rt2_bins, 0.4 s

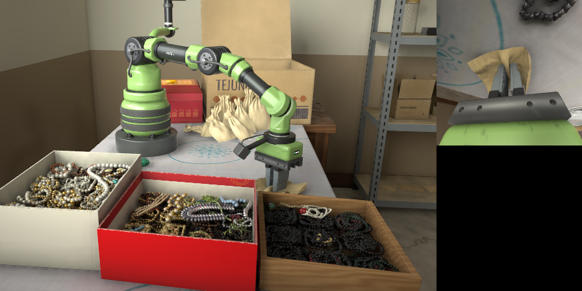R 360 -264 14, 0 0 -100, -72 69 0, 9. Camera 286 -1134 383, -6 95 -31, 100 7 1

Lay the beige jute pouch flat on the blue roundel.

0 127 128 137 128 128 130 243
